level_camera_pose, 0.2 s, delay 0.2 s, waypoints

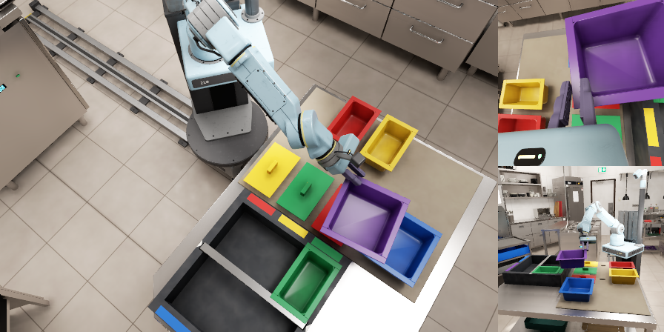R 219 857 385, 70 59 -40, -49 -1 -87, 14. Camera 1081, -5 89 45, 100 6 0
R555714346570559460451499413014

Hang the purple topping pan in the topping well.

R533714335570559460451499413000
